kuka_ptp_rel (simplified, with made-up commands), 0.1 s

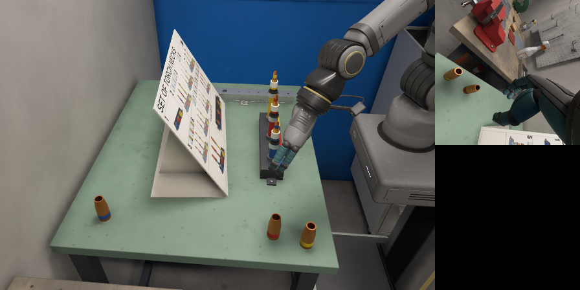R joints -19 2 14 118 14 21 -48, 422 251 181, 27 -15 -95, 45 89 -1, 40, tips 13 13 105, 20 66 105, 6 66 105. Torso joints 569. Base. Camera 506 747 627, 7 -76 -64, -100 -9 0

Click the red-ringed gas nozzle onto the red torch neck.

PTP_REL {A1 -0.31, A2 3.45, A3 0.16, A4 -1.27, A5 1.66, A6 -0.54, A7 0.03}
GRIP(40.3)
